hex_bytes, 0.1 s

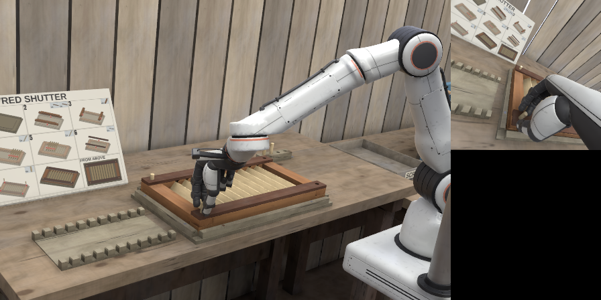R 16 634 1377, -7 99 8, -33 -10 94, 19, tips 21 46 177, 34 86 178, 9 86 178, -14 57 93, -30 56 84. Base. Camera 725, 4 33 94, 99 -11 0

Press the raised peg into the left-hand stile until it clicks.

8068027F4800800800DC5800800800800800800800800800800800800800800800800800800
